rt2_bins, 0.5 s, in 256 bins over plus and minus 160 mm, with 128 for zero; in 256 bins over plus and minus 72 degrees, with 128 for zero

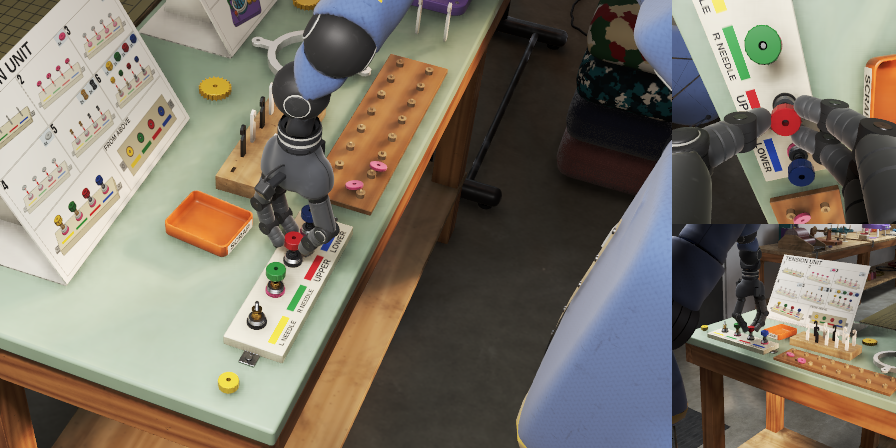R 566 109 931, 0 0 -100, 100 -9 0, 18, tips 0 -22 177, 15 18 178, -15 18 178. Base. Camera -86 1071 2071, 37 -62 -69, -82 -56 6

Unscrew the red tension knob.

0 128 129 129 128 128 96 202 128 122 129 128 137 129 128 136 129 128 128 128
